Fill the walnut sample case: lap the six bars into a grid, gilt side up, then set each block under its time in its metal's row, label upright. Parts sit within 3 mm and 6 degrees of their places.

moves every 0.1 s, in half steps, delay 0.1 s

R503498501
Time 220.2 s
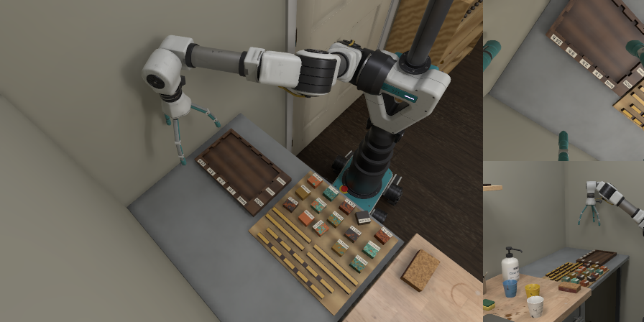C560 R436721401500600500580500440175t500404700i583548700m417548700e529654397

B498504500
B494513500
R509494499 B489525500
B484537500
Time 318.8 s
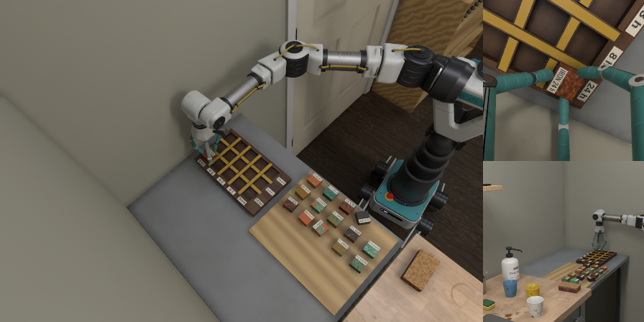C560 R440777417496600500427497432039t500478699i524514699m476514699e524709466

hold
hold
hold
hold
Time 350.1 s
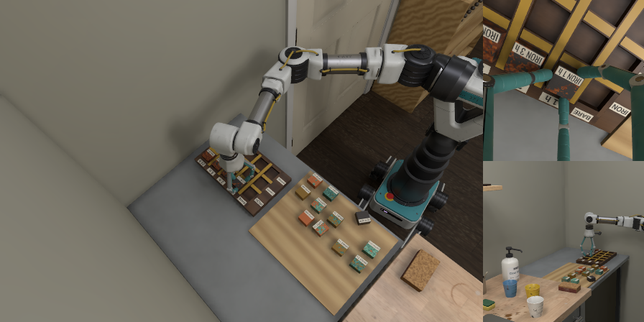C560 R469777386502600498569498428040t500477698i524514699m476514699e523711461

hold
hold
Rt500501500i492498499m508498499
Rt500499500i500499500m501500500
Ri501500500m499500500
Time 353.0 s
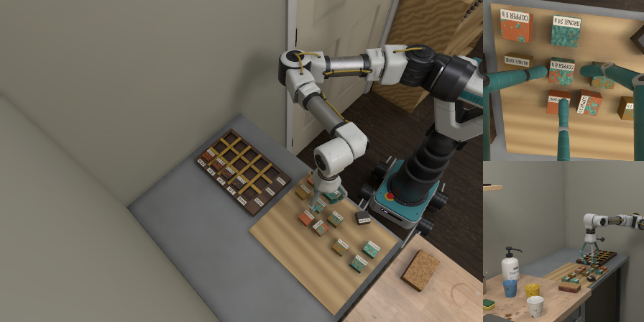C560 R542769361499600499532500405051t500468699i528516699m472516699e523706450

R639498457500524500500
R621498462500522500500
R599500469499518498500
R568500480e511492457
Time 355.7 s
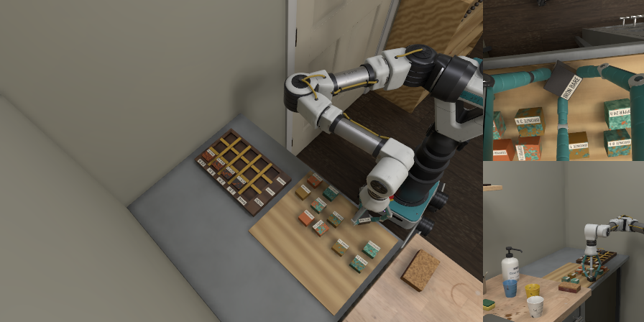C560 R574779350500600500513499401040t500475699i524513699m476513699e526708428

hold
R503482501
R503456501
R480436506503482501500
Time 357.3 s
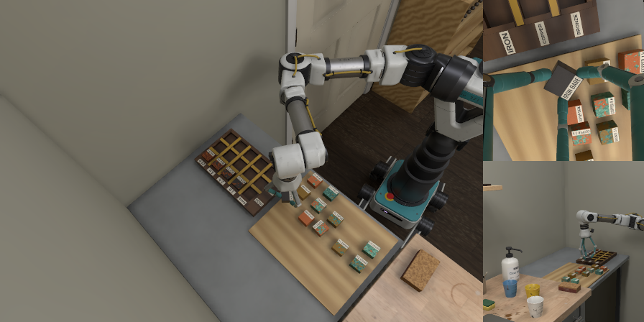C560 R508766368502599510600498508040t500476698i523513699m476513699e523707450

R355500537505402490500t500505499i487495497m515495496
R378508532505416492500
R410516523504436495500
R446520516502458499500
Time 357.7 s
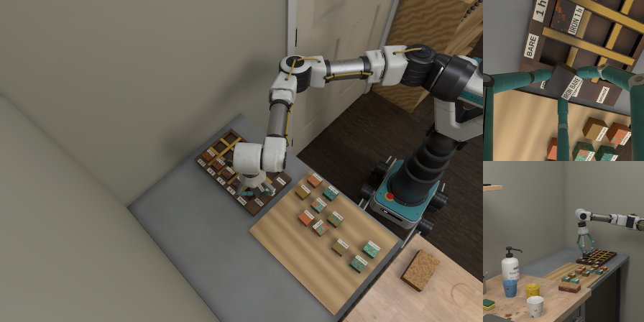C560 R484767374502599514581490558040t500475698i524513699m476513699e523707447

R474512507
hold
hold
Ri486496496m515495496
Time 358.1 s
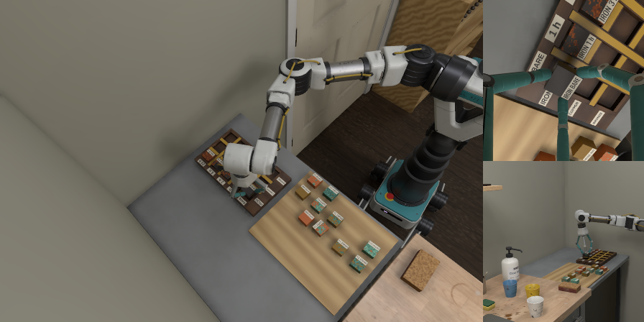C560 R479770376501599515573489568040t500475698i524513699m476513699e523708446

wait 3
R504496500
Rm515496496
hold
R504496500
Ri485496497m515495496
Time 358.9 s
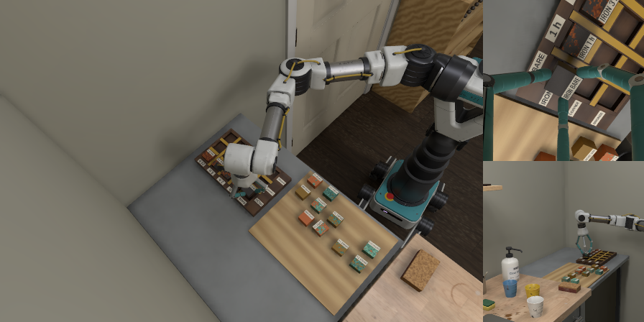C560 R479770376500599515573490568040t500476698i524513699m476513699e523709446

hold
hold
R503508501i485496496
R503520501501500497500
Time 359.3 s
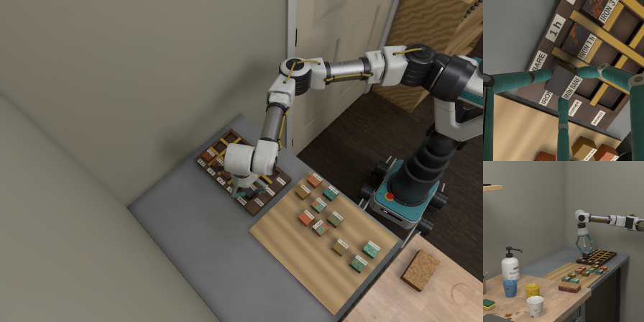C560 R479770376500599515573490568040t500476698i524513699m476513699e523709446

R503524501
R503518498
R503510493
R503504491
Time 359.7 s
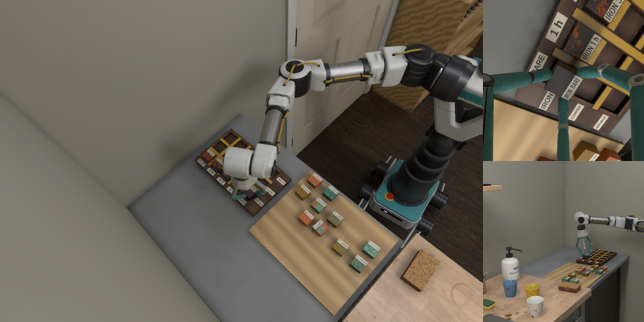C560 R479774375502599515573488568040t500476698i524513699m476513699e523710445

R503502493498500501500
R502502499496500500500i484496496
R504506507488500500500t500504499i484497496
R505510511481500500500i485497496
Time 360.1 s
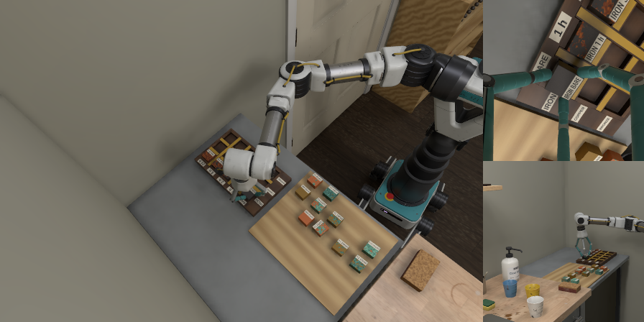C560 R478775374501599514573490568040t500476698i524514699m476514699e523711445

R504512514477500501500
R503510512478500500500i484496496
R503506508486500500500e501502538
hold
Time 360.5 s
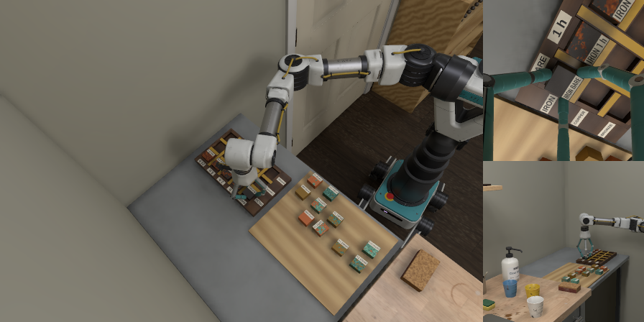C560 R479777375501600502572498569040t500476698i524514699m476514699e523712454

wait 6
R504498502
hold
Rt500503499
hold
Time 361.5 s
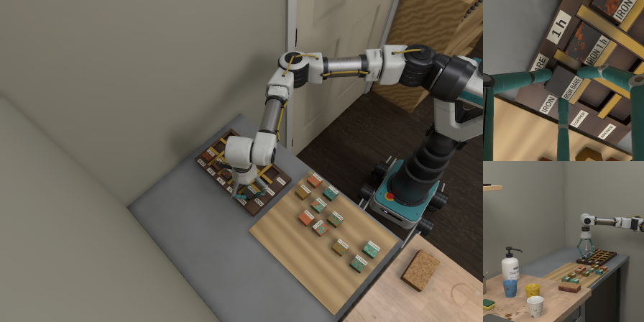C560 R479778376501600500573499569040t500476698i524514699m476513699e523712457

hold
Rt500502500i492498498m508498498
Rt500501500i500500501m500501500
Rt500499500i501501500m499501500
R503498501t500498500i501501500m499501500
Rt500497500i502501500m499501500
Rt500497500i503502500m498501500
hold
Ri503502500
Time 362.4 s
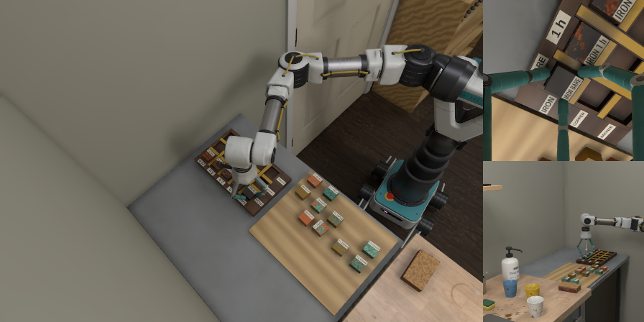C560 R479778376501600500573499569046t500472698i526514699m473515699e523712457

R504496502
R508496505
R512482504500504500500
R517462501500514500500
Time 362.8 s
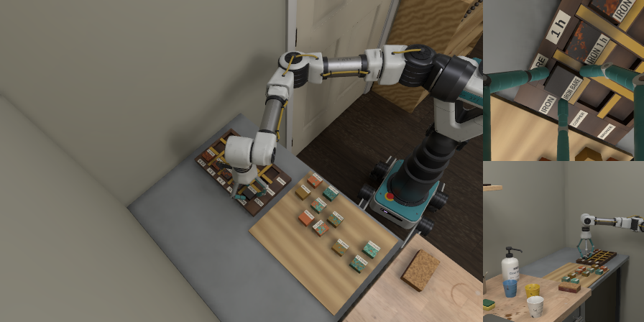C560 R479778376501600500573499569049t500471698i527516699m472515699e523712457

R540448484500540500500t500499500i500500501
R578452462500574500500i499500500
R612464441500600500500t500498501i499500500
R632478431500614500500t500498501m500501500e499492472
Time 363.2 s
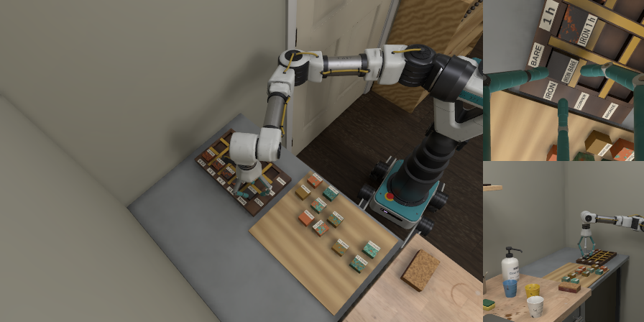C560 R485771374501600499585499553050t500470698i528516699m472515699e523710457

R637488428502620499500t500498501e499492462
R638494427502622499500e501492457
R640498429502622499500e502496451
R640498429499622498500e503496446
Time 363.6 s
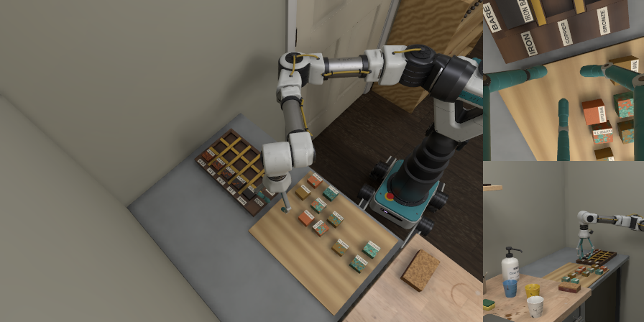C560 R507769362500600499599500487051t500468700i528516699m472516699e523709452

R640498428499622498500e505496435
R640498428499622498500e509494425
R638498427501622497500e512496416
R638496430501622497500e517492413
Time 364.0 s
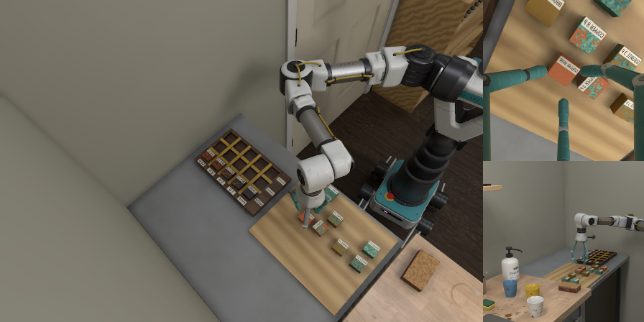C560 R530769349500600499567499426051t500468700i528516699m472516699e524708441

R638498430502624499500i501500500e523490407
R638496430500624500500e527488406
R636498431500620500500e534488402
R628498433499612498500
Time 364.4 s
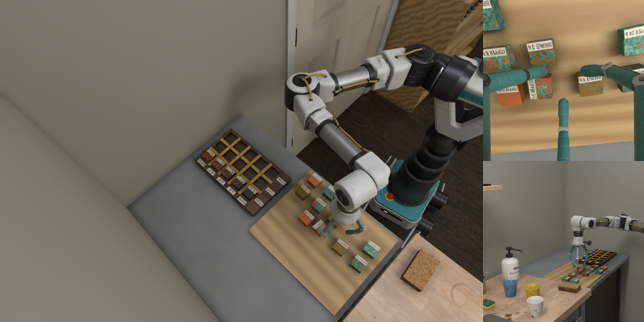C560 R553769336499600500501500400052t500468700i528516699m472516699e528705424

R612498441499600498500
R591498453499582498500
R563498469500558500500
R535498484
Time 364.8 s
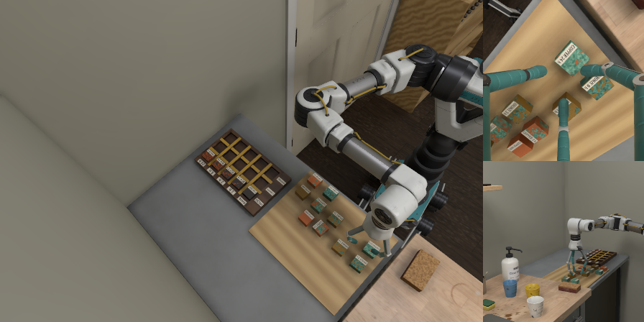C560 R572769326500600500444500417052t500468700i528516699m472516699e534704409

hold
hold
hold
hold
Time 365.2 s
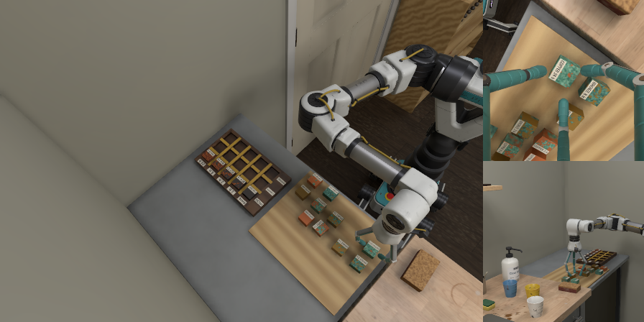C560 R576769324500600500434500425052t500468700i528516699m472516699e536703405

R502520499t500498500i501501500m498501500
R502540499
R502548499500502500500t500498500
R504540500
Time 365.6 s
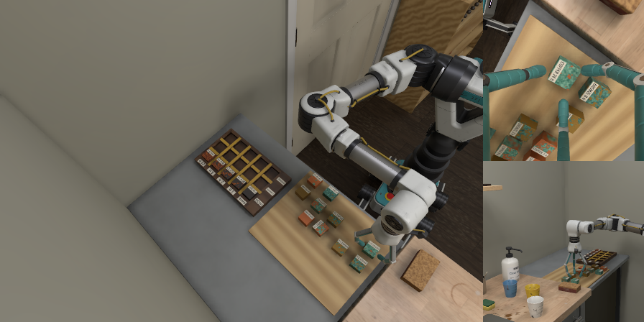C560 R576772324500600500434500425054t500466700i529517699m471517699e535705405

R504528500
R503518501
R503510501
hold
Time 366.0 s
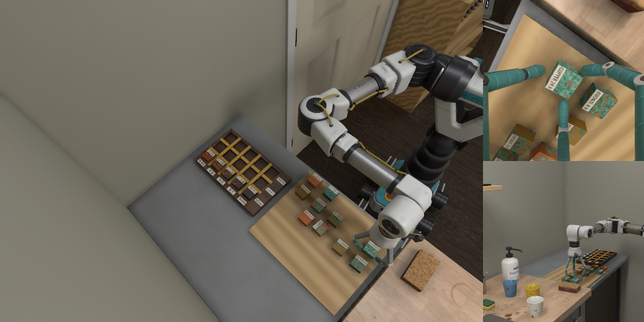C560 R576778323500600500433500426055t500466700i529517699m470517699e535708405

hold
hold
Rt500503500i498499500m502499500
Rt500509500i493496500m507496500
Rt500501500i499499500m501499500
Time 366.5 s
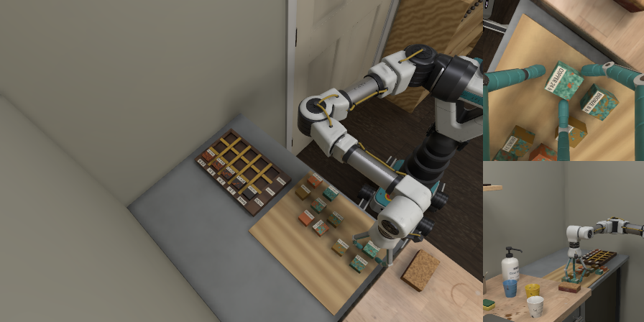C560 R576779323500600500433500426054t500466700i529517699m471517699e535709405

Rt500505499i493496499m507496499
Rt500508498i488493497m512493497
Rt500512497i486492496m515492496
hold
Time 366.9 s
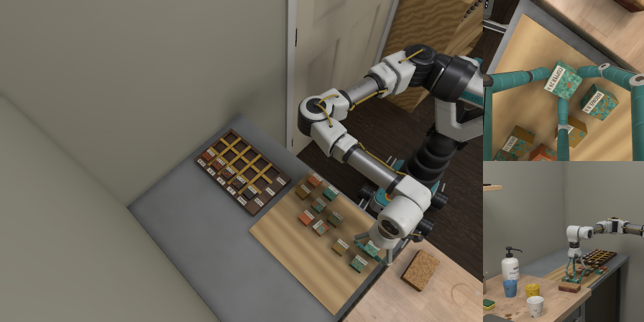C560 R576779323500600500433500426041t500474699i524513699m475513699e535709405

Rt500507498i487494496
R503494501
R503470501e499482503
R498446504e499468506
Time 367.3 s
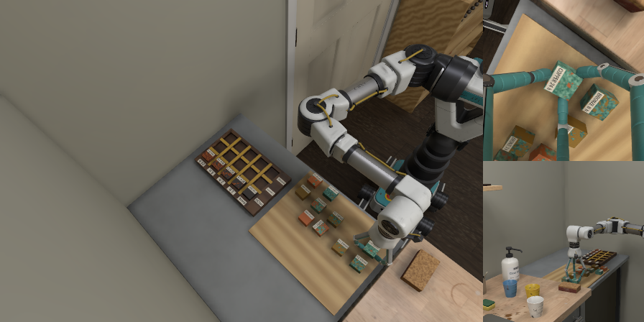C560 R576779323500600500433500426040t500476698i524512699m476513699e535709405

R470432527
R436434556499500503500
R405452581
R387470595501502504500
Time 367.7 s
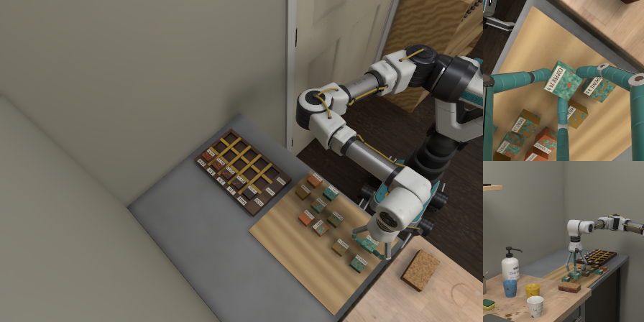C560 R572769327499600500433500426040t500476698i524512699m476513699e533704410

R382488601i486495497e460502622
R381494599500502504500e467504622
R382496601500502504500e473506624
R382496601502502506500e480512620
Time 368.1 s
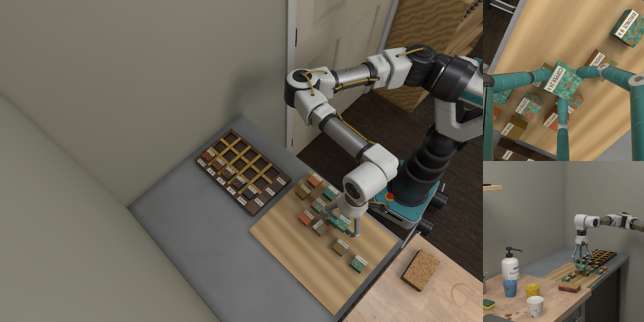C560 R552766343498600499432498426040t500476698i524513699m476513699e526703431

R379498600502502506500e488508617
R379498600t500506499m515495496
R379498600500502504500
R382498601500502504500
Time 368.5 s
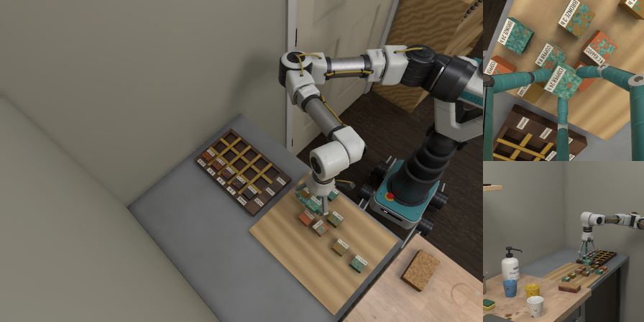C560 R530766361495600500432496427040t500476698i524513699m476513699e523705451

R380498602502502506500
R380496602502502506500
R380496602502502506500
R381496599500502504500e516506576
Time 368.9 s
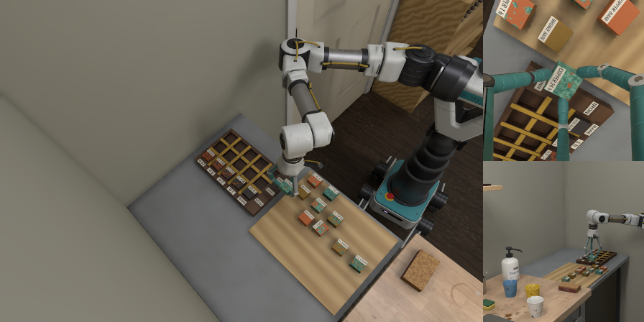C560 R509766378493600500431495428040t500476698i524513699m476513699e525707469

R381496599500502504500e516504566
R381496599502502506500e516504558
R380496602502502506500i485495496
R380498602500502507500
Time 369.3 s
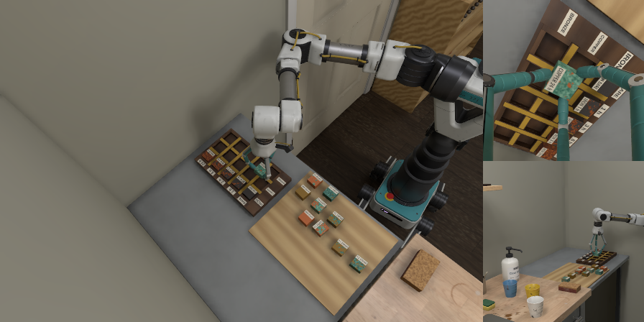C560 R488766395491600500430493429040t500476698i524513699m476513699e527708480

R380498602
R382498601500502507500
R387498595
R396502589502502506500
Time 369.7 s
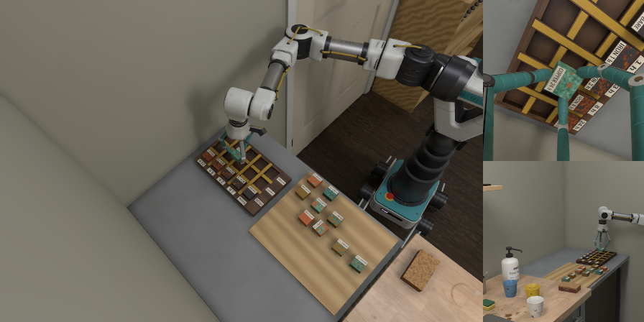C560 R467766412488599500430491429040t500476698i524513699m476513699e529709486

R419512569
R443518549500502504500
R470514527
hold
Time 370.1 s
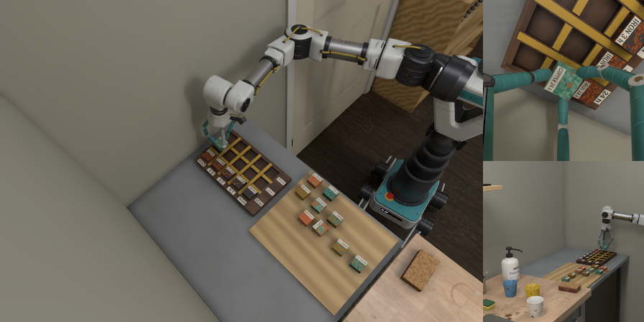C560 R451768425487599500429490430040t500476698i524513699m476513699e529710487

hold
hold
Rt500505499i484496496m515495496
hold
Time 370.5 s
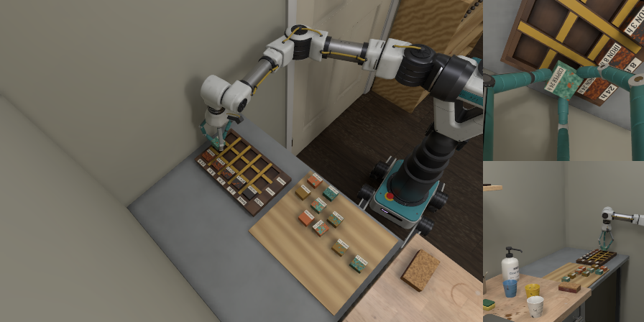C560 R449770427486599500429490430040t500476698i524513699m476513699e530711487

hold
hold
R504496500
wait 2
R504508500
R504518500498498501500
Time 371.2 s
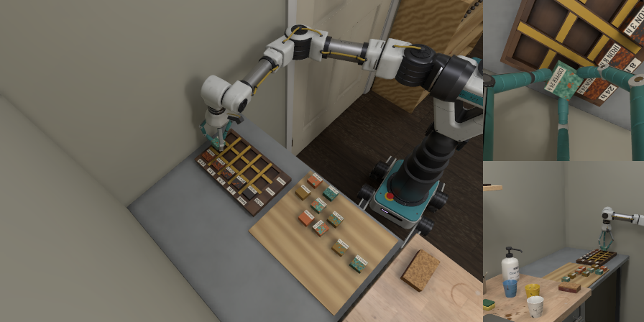C560 R450770427485599500429490430040t500476698i523514699m476513699e530711487

R506522501m516496496
R506518501
R510510501
R512504500i485496496m515496496
